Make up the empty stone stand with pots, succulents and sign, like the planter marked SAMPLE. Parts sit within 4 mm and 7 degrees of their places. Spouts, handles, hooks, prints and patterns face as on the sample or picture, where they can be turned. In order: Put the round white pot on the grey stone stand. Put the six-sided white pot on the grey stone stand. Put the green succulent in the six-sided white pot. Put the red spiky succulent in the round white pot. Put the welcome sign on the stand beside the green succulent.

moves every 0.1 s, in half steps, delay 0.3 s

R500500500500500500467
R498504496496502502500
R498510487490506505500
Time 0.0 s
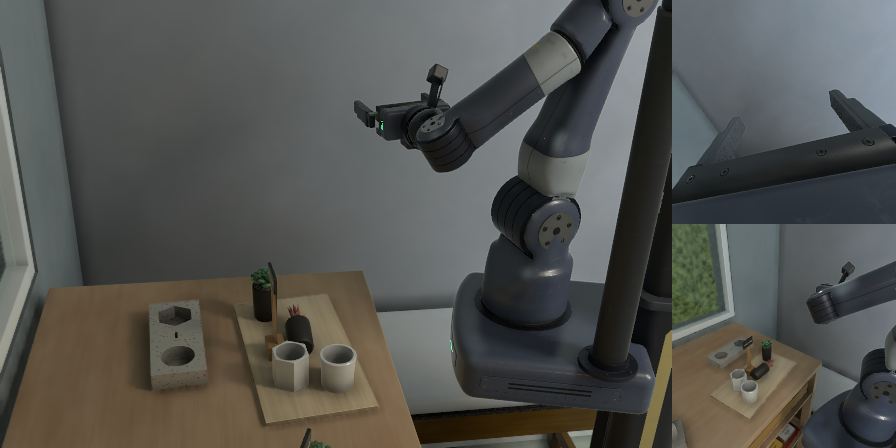C527 R526620597472508596596496529110e605564565

R498518476483508506500
R494522468479512508500
R494526462475514509500
R493530458471516511500
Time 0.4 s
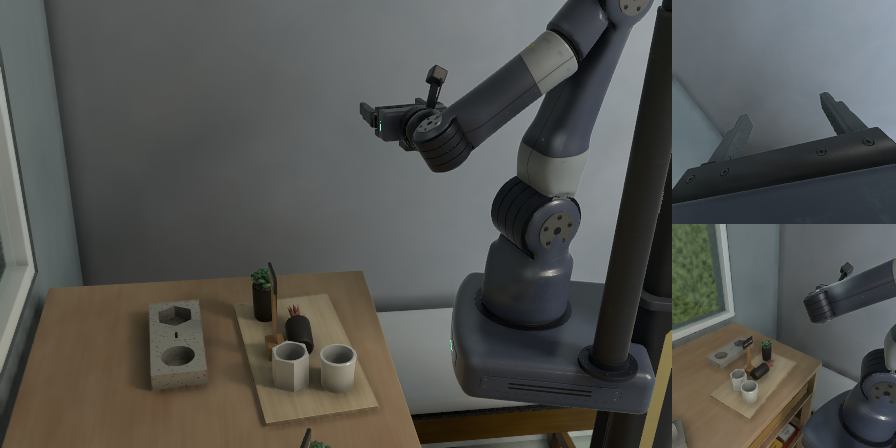C527 R526622594474512596597500526084e603564565

R494532456469516513500
R493532455471516511500
R494532454471516511500
R494532454469516513500
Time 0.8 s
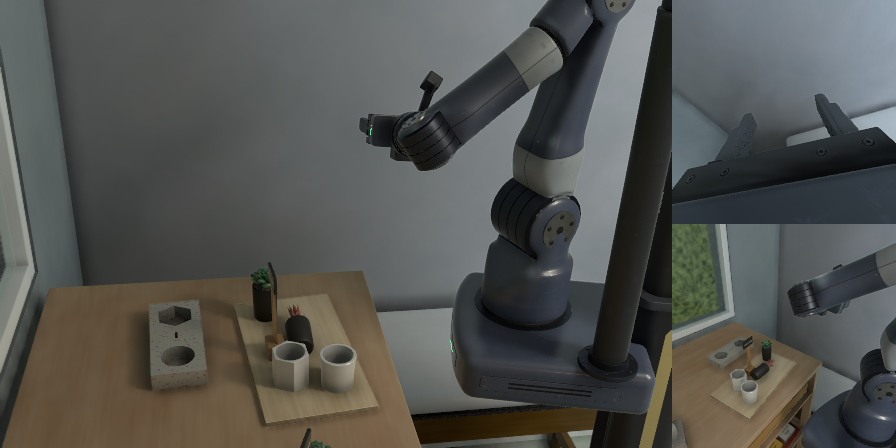C527 R524628585483530594598511514077e597562564

R494530454469516513500
R494530454468516511500
R492532452468516511500
R490532452469516513500
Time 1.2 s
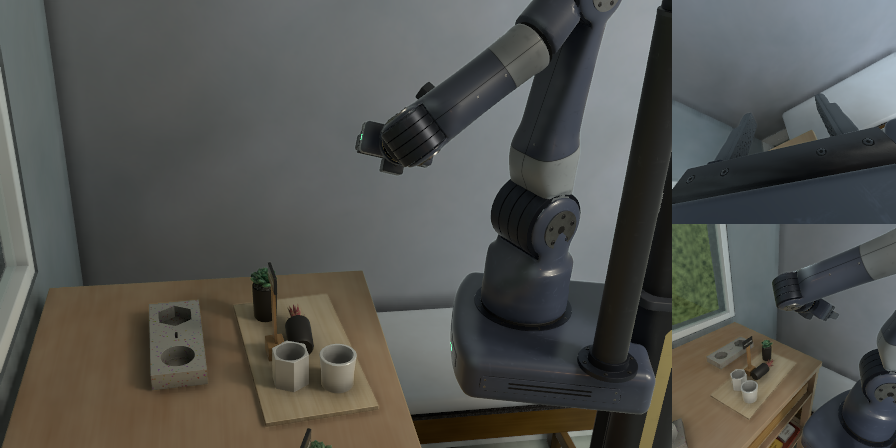C527 R523635573492551585597523496077e590562561

R491530451469516513500
R492530452471516511500
R491530451469516513500
R491530451469516513500
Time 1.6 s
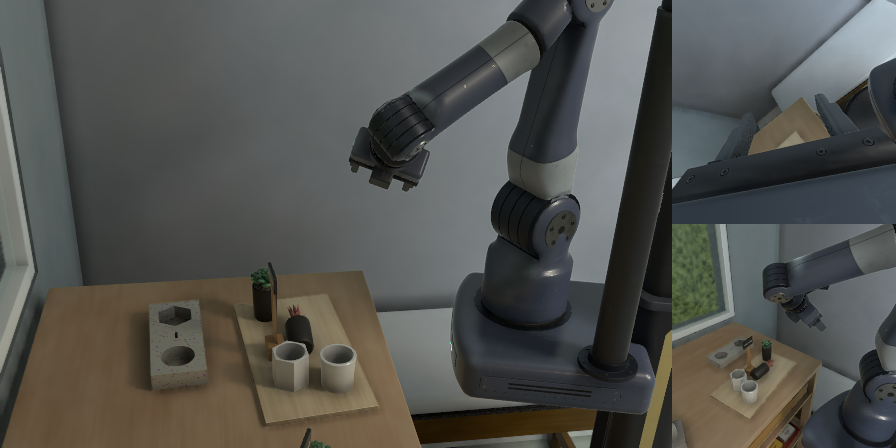C527 R521642563496567574594528480077e588561559

R491530451468516511500
R492530449468516511500
R492528449469516513500
R491528451471516511500
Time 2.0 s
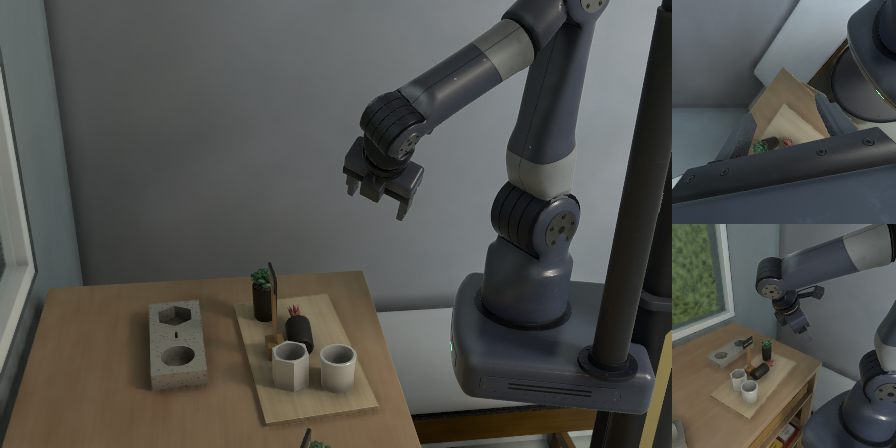C527 R519648552497582557587530462077e586561558

R489528449469516513500
R488528448469516513500
R491526448469516513500
R489526449468516511500
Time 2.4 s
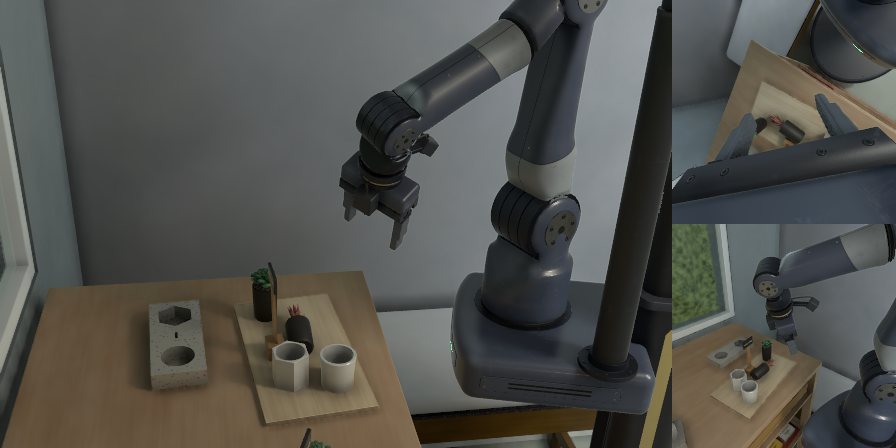C527 R517655540496593538579526445077e585561557

R489526449468514511500
R488526448469516513500
R488524448469516513500
R488526448469516513500
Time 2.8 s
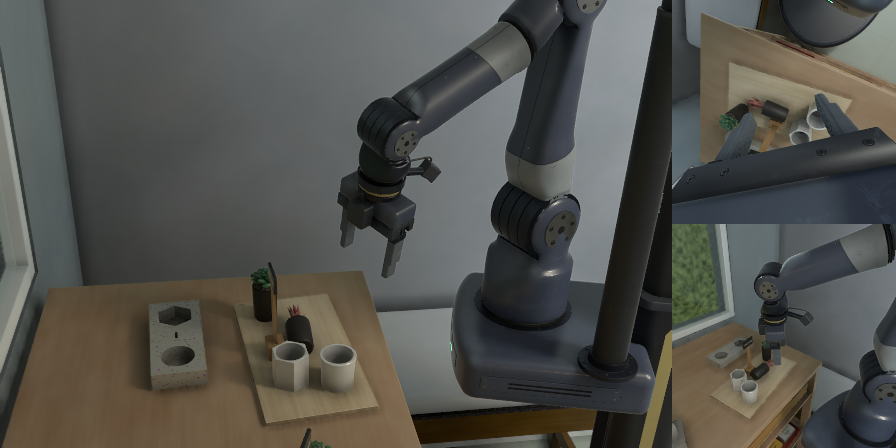C527 R515661529490598516569518430077e584561557

R488532451471514511500
R485544454474512511500
R484546464482510508500
R489536479490504505500
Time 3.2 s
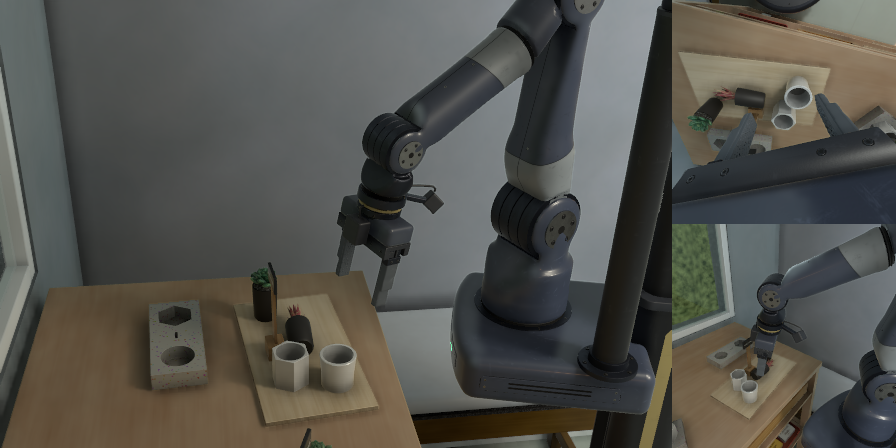C527 R512668515481598493557505418077e582561556

R495522493496500502500
hold
hold
hold
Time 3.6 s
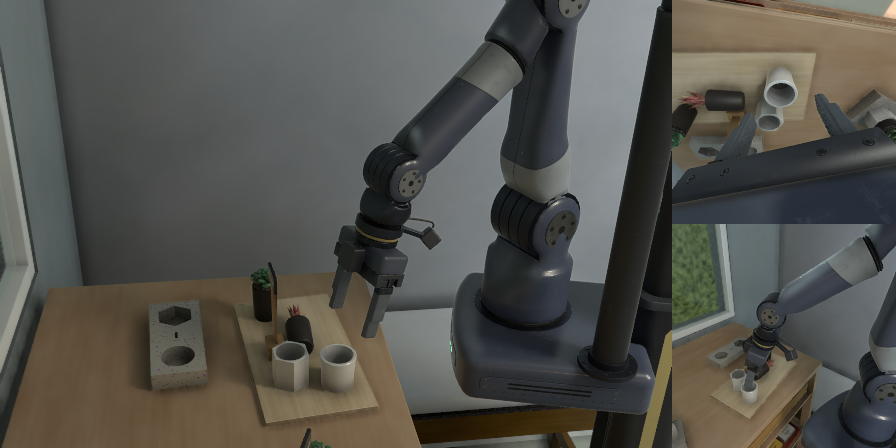C527 R509675510477596486553500415077e577562552

hold
hold
R500498503
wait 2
R500500503500500500492
R499510501
R496522499
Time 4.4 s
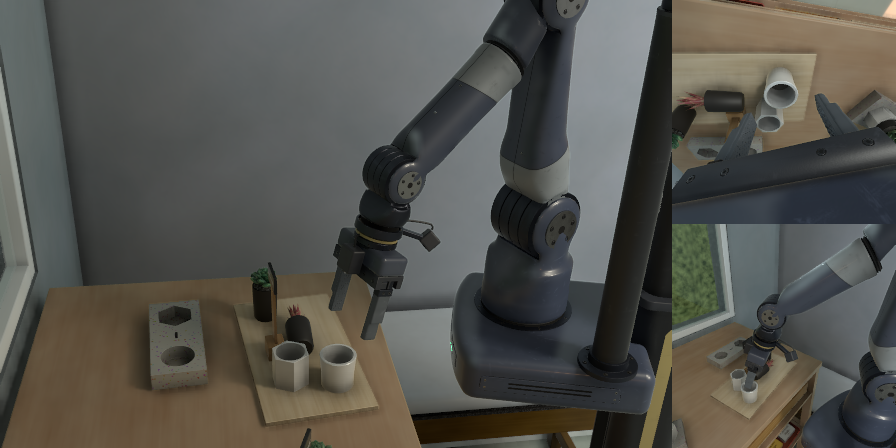C527 R509676510477596485553500415077e576562552

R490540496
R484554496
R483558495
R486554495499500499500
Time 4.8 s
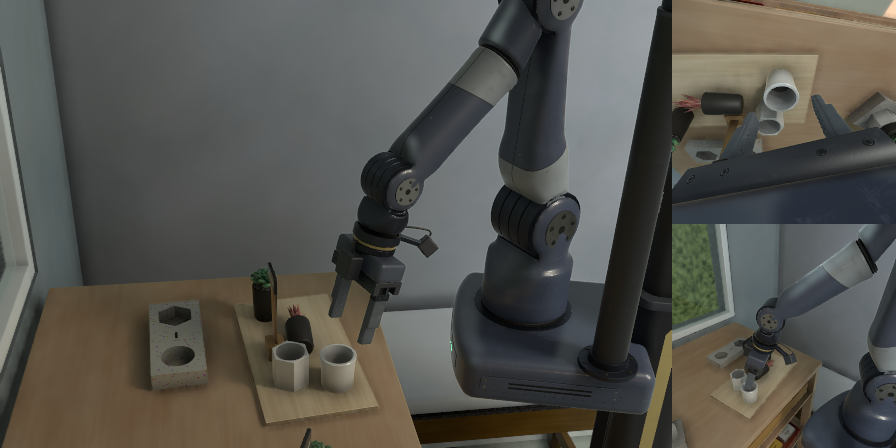C527 R508679510477596486553500415069e574562551

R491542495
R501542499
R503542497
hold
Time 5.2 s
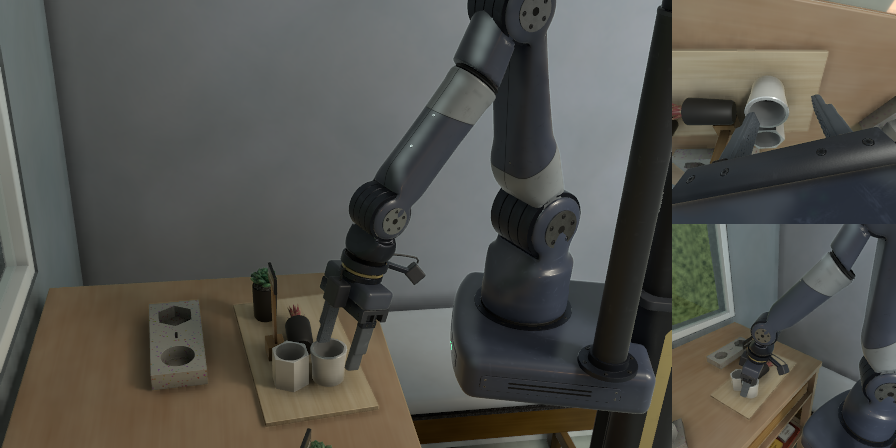C527 R504689509475596486553501415069e562565544

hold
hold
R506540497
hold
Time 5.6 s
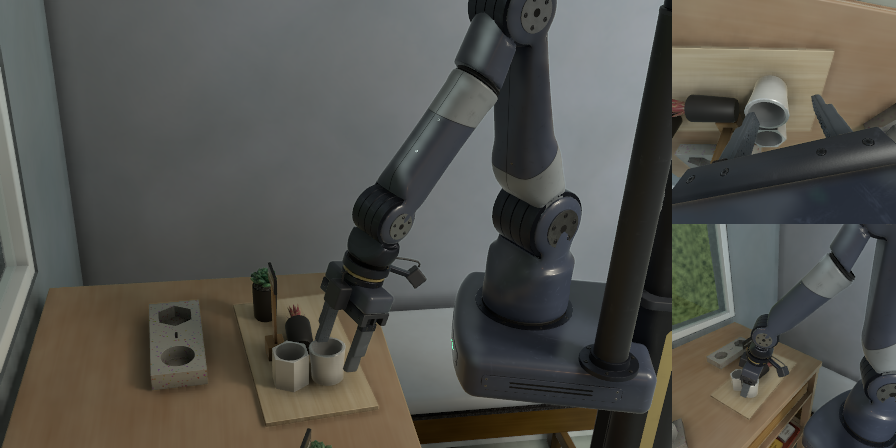C527 R504689509473596489553505416069e562565543

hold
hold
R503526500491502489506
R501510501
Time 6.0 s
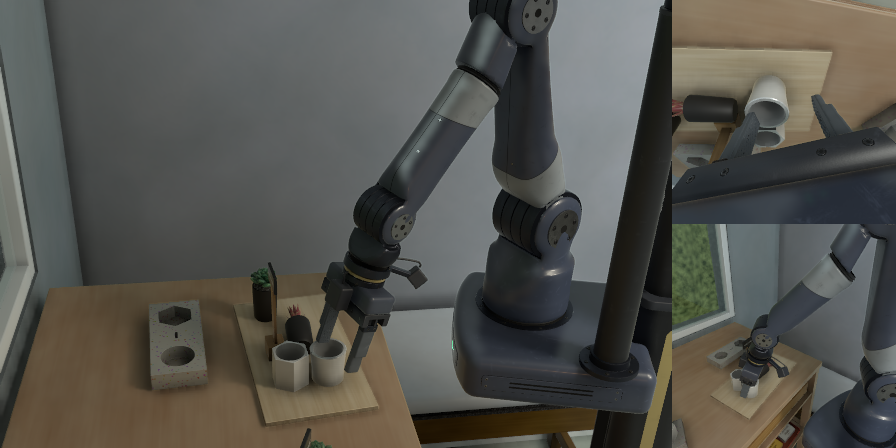C527 R504689508473596489554505416069e562565543

R502490504
R502472510
R497472521
R497486527496500499500
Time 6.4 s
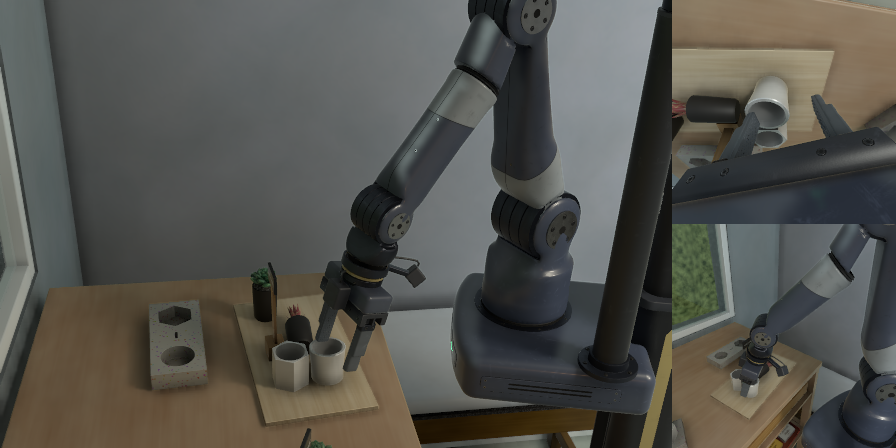C527 R504689509475596489553504415069e562565543

R498498517
hold
hold
hold
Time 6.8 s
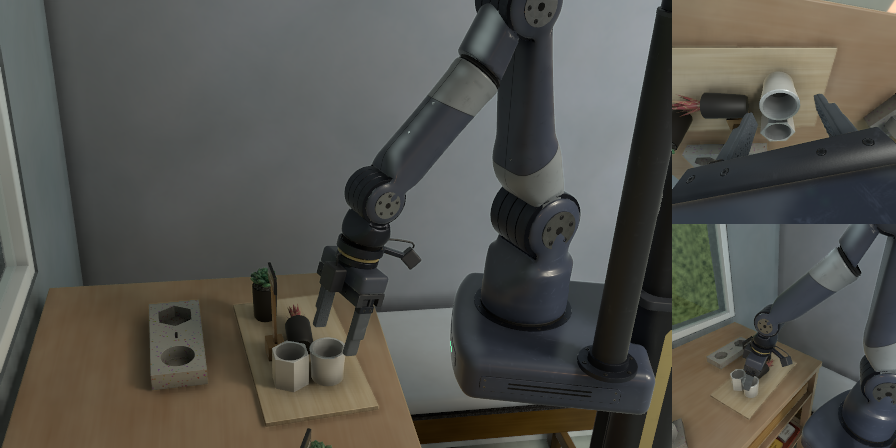C527 R503685513477596486553500415075e565564547

R500500503
hold
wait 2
R499508501500500500494
R496518499
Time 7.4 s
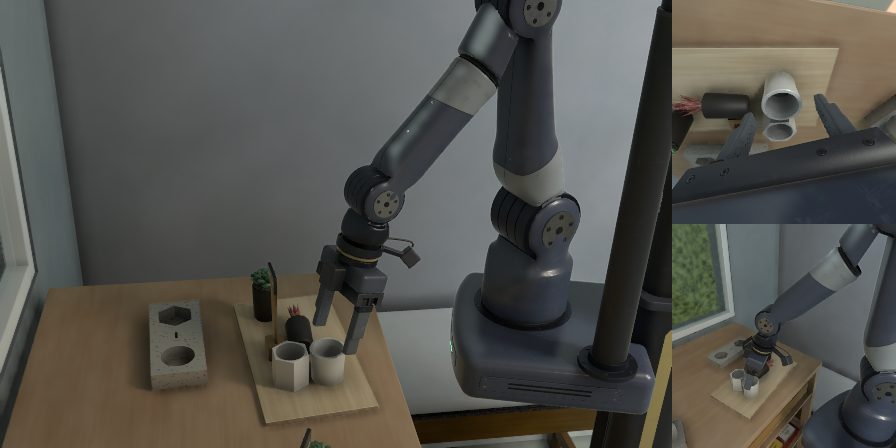C527 R503685514477596485553500415075e565564548

R491530498
R490538496
R493534496
R496522499
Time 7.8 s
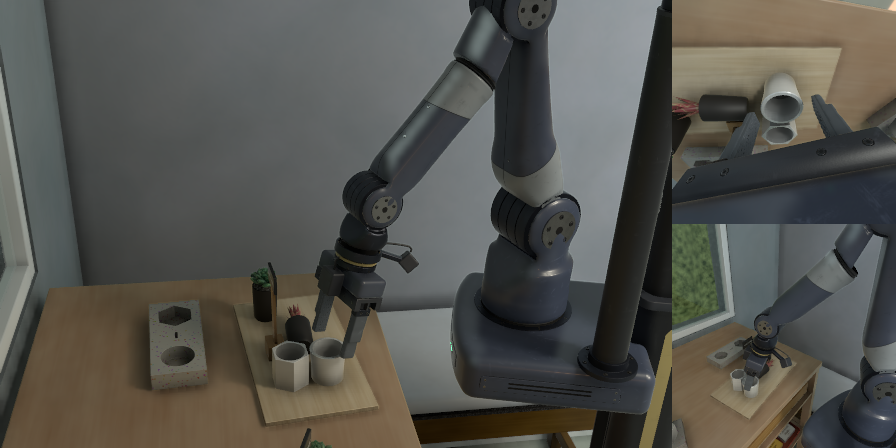C527 R502688513477596485553500415069e563565546

hold
R501502501
hold
hold
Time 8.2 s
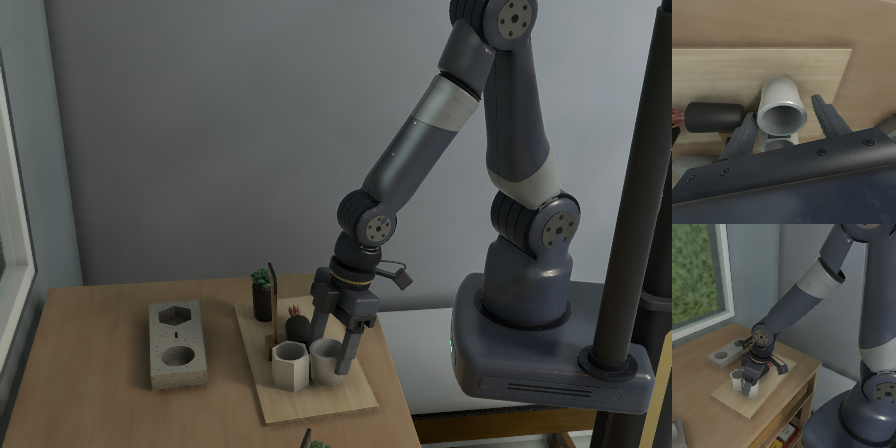C527 R500694513477596485553500415069e556567543

R500500503500500500497
hold
R500498500500500500497
hold
R501500501500500500497
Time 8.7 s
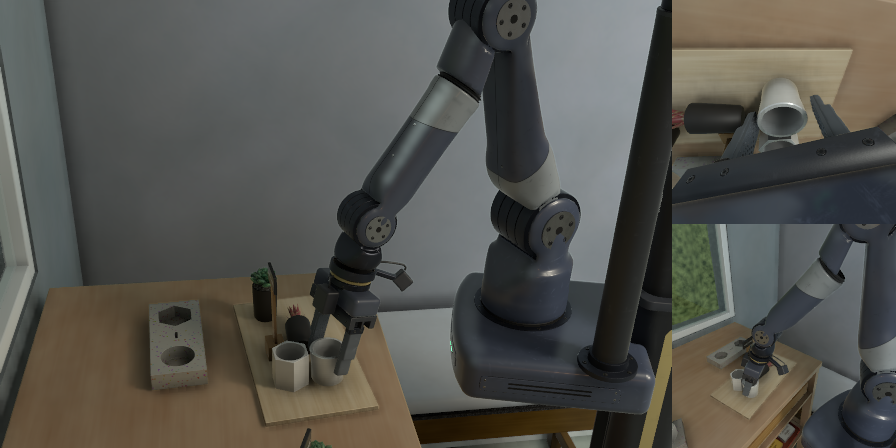C527 R500694513477596486553500415066e556567543

hold
R500500503500500500497
hold
R501498501499500501497
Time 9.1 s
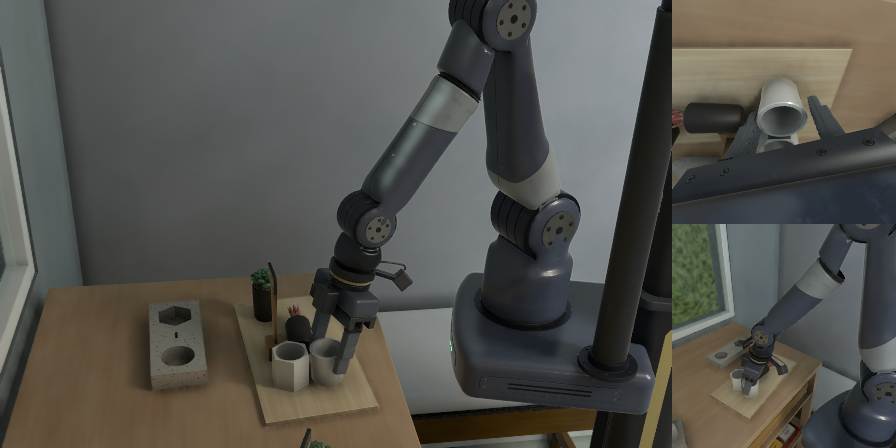C527 R500694512477596486553500415060e556567543

hold
R501498501500500500497
hold
hold
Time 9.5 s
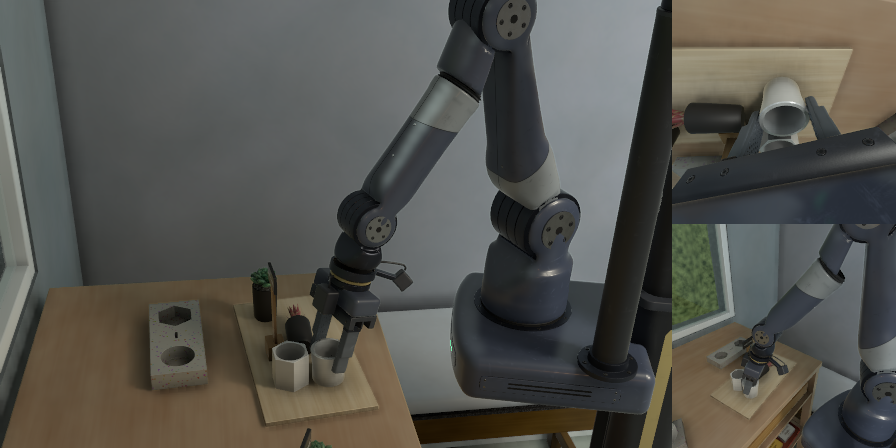C527 R500694513476596485553500415055e556567543

hold
R503486500
R507468495
R509442490
R506424484500502500500
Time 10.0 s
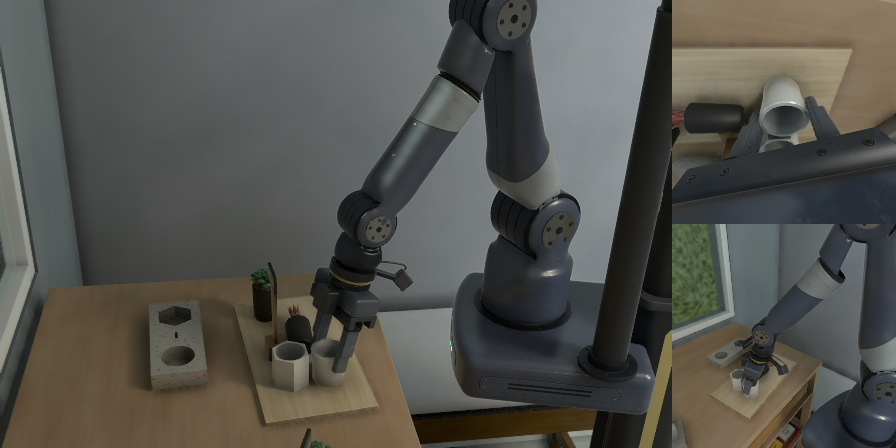C527 R500693512477596485553500415054e557567543

R478428474500512500500
R442444466500522500500
R417472467500526500500
R403492470500528500500
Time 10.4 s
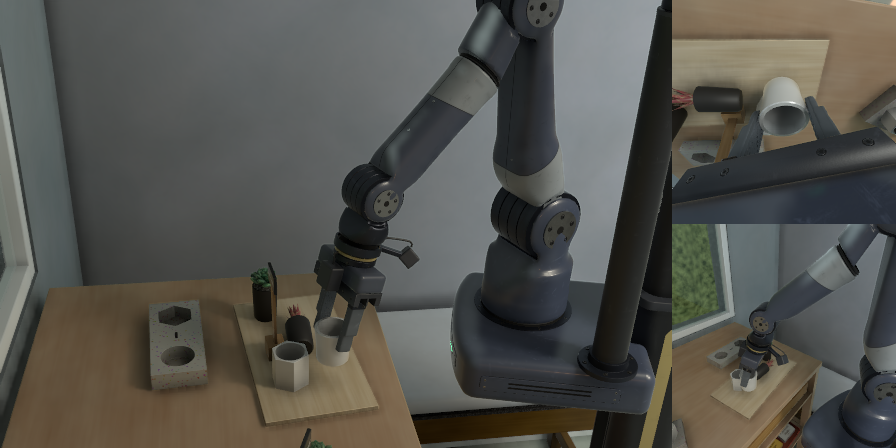C527 R500679508476596486550500413054e567564547

R397504479501528501500
R398508490501526501500
R398512504499522501500
R400516520499520501500
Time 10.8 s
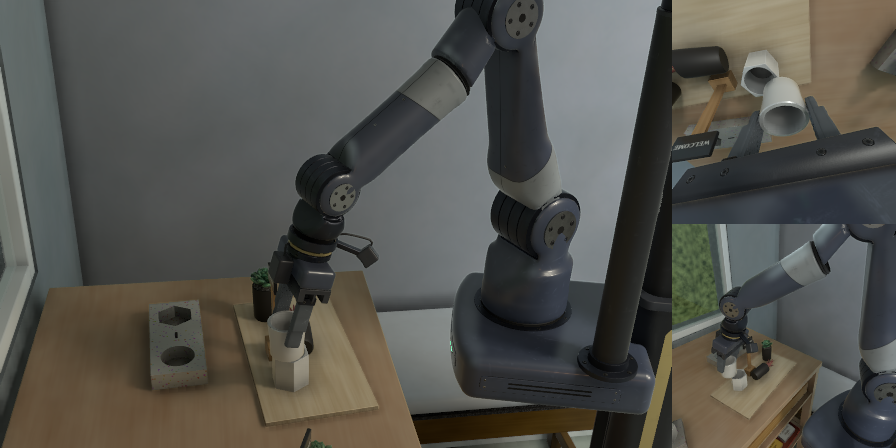C527 R482676502475596491533500406054e558567542

R405520535499516501500
R413522550501512501500
R424524558501508501500
R439522558
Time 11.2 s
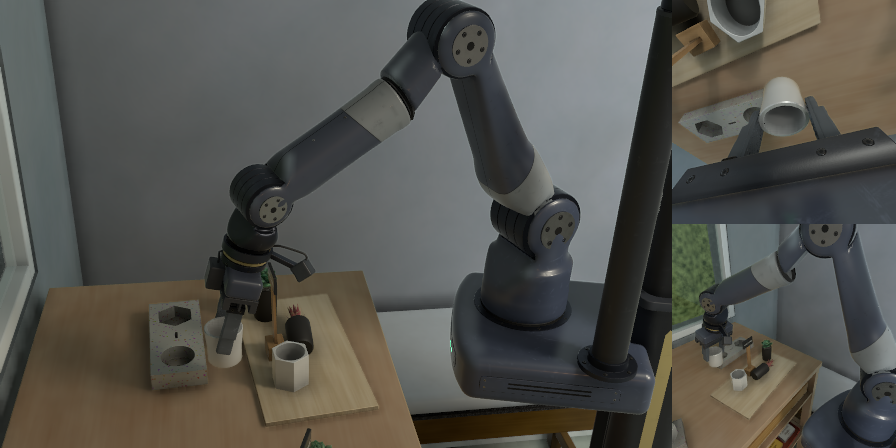C527 R460679503474596496517500401054e542575536

R458516548499502501500
R476510532
R491502516
hold
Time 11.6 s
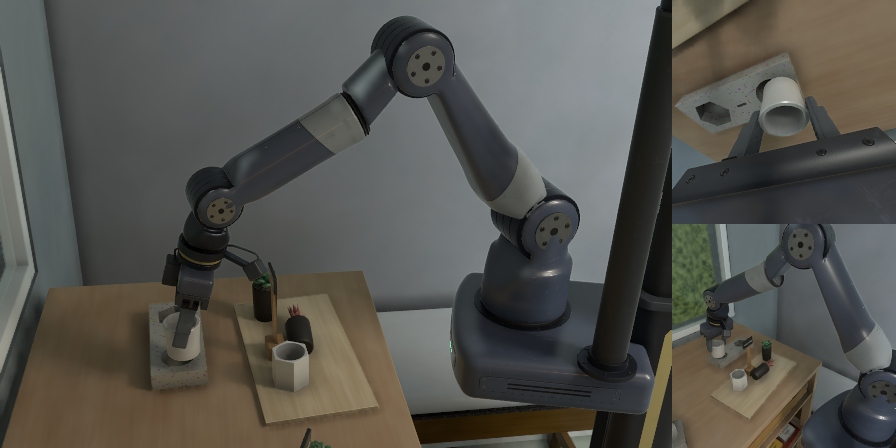C527 R444685515473596498512501401054e529582539

hold
hold
hold
hold
hold
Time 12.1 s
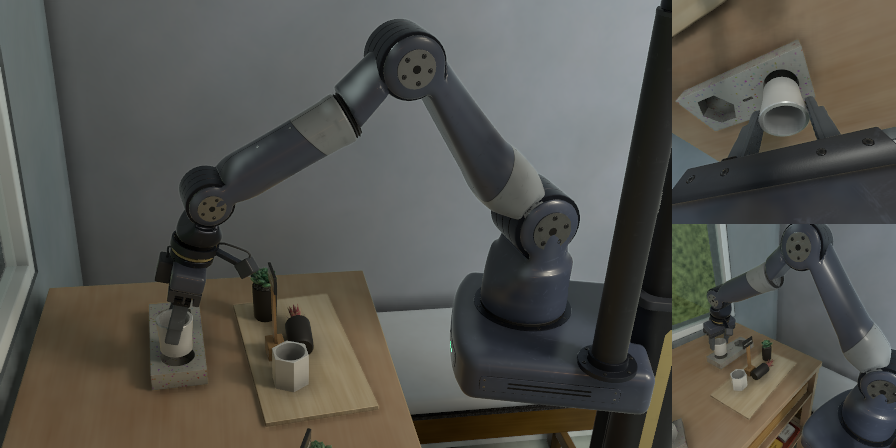C527 R441686518473596497511500401054e527584540

R504498501
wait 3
R501504501
R501514501499498501500
R501520501
R501522501
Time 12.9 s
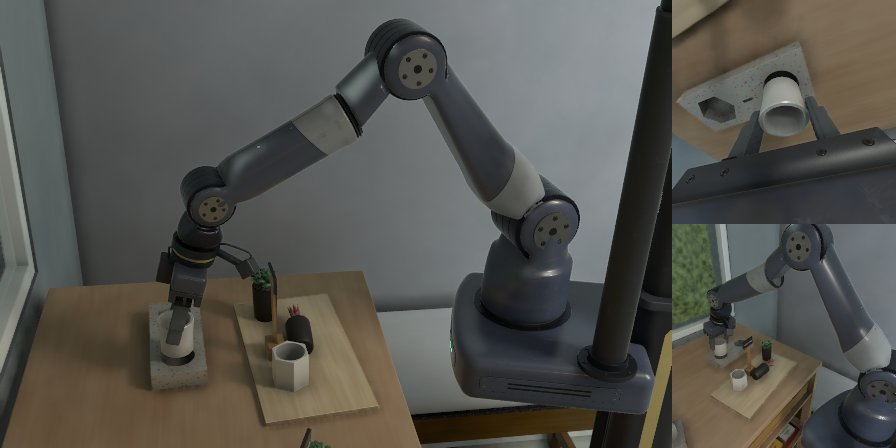C527 R442686518473596497511500401054e527584540

R501524501
R501522501
R503518503
R501512501
